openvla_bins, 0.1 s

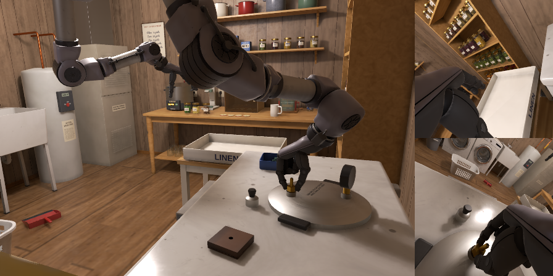R 216 120 746, 4 97 23, -71 -14 70, 4, tips 14 32 124, 22 60 125, 5 43 66, -12 41 58, -27 38 53. L -107 -205 1282, 20 91 36, -89 33 -32, 96, tips 15 12 123, 26 -105 124, 5 -106 125, -16 -106 122, -40 -102 103. Base. Camera 1210, -3 -97 -24

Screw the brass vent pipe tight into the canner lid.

128 128 128 129 170 139 0 128 128 128 128 128 128 128 128 128 128 128 128 128 128 128 128 128 128 128 128 128 255 128 128 128 128 128 128 128 128 128 128 128 128 128 128 128 128 128 128
